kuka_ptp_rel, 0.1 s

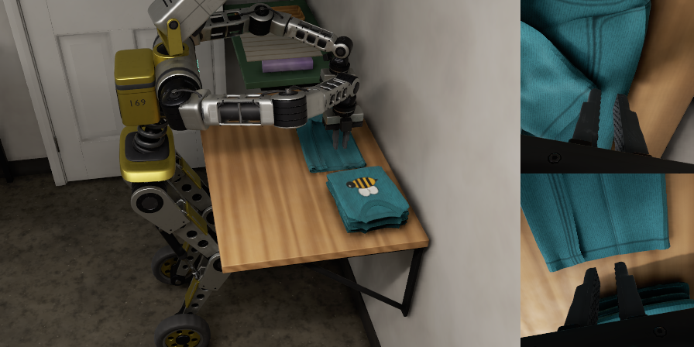R joints 103 30 -113 81 -76 76 -43, 517 -161 92, 0 0 -100, 100 0 0, 18. L joints 92 13 -114 44 111 -79 -62, 583 157 37, -8 -1 -100, 100 0 -8, 15. Torso joints 377. Base. Camera 36 -1584 1186, 13 76 -63, 99 -17 0

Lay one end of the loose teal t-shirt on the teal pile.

L: PTP_REL {A1 1.03, A2 1.48, A3 -0.01, A4 2.80, A5 -0.75, A6 1.14, A7 1.30}
